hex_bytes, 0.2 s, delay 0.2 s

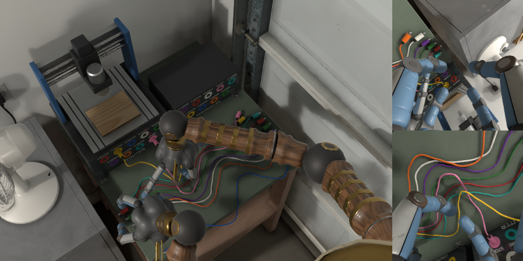R -95 1401 666, 0 100 0, -67 0 74, 14, tips 0 -17 163, 146 0 158, 0 17 163, -140 0 163. L -217 1265 458, -59 72 36, -59 -8 -80, 62, tips 0 41 179, 40 0 179, 0 -41 178, -41 0 179. Base. Camera 2301, -3 87 50, 100 3 0

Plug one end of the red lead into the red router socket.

87F8447FE808805A55ED98008008008008008008008008008008008007EC84681384C9465E5AE9800800800800800800800800800800800800800800800
